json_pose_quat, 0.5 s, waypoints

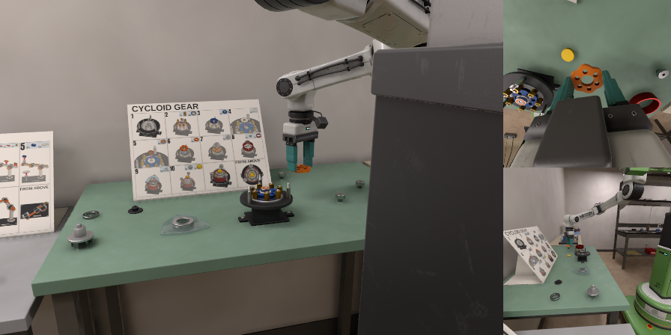R 775 -186 102, 0 -1 -100, 46 -89 0, 56. Base. Camera -188 187 389, 94 -22 -28, -24 -97 -1
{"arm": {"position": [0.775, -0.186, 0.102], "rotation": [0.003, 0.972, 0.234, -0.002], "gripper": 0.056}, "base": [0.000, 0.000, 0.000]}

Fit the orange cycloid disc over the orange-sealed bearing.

{"arm": {"position": [0.698, -0.093, 0.127], "rotation": [0.000, 0.968, 0.252, -0.003], "gripper": 0.046}}
